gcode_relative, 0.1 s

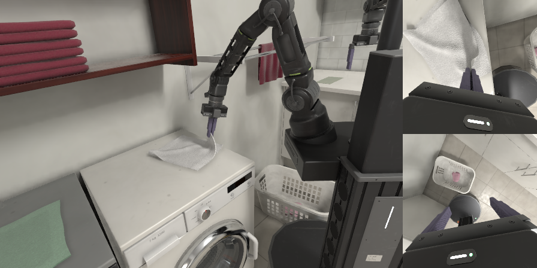R 434 -197 1144, 0 0 -100, 0 -100 0, 110. L 169 560 932, -8 23 -97, 33 -91 -25, 3. Camera -745 458 1377, 89 14 -43, 11 -99 -10

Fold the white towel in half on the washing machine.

T2 G91 G1 X-3.8 Y4.1 Z11.1 A0.6 B0.2 C-1.5 S1.0
